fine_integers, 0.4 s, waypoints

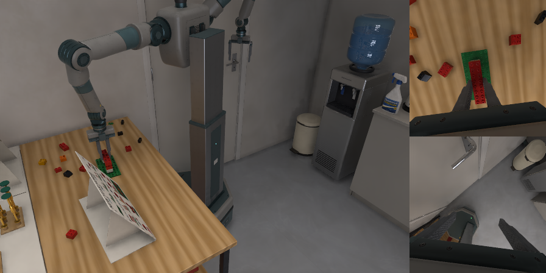R -43 -537 326, 0 0 -100, -95 -31 0, 128. L 148 580 76, 0 0 -100, -49 -87 0, 30. Base. Camera -1020 1406 1030, 46 -71 -53, -84 -55 0
-4329,-53723,32632,-25375,18465,-46,12800,14829,58007,7605,-30371,7898,-41,3035,0,0,0

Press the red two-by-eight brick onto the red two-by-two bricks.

-4341,-53731,32630,-25377,18467,-41,12800,14878,57945,6912,-30348,7996,-42,2067,14,-2,0
